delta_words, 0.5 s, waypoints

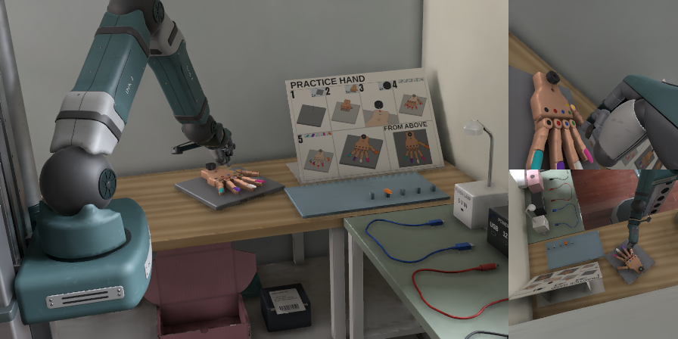R -98 499 1526, 23 91 34, 15 -38 91, 0, tips 21 44 80, 17 47 124, 6 43 75. Base. Camera 591, -2 32 95, 100 6 0

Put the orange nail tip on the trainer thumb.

R left 7 down 33 near 112 tipaway 7 cw 9 tipleft 7t501501500i500501501m500500500 B500500500
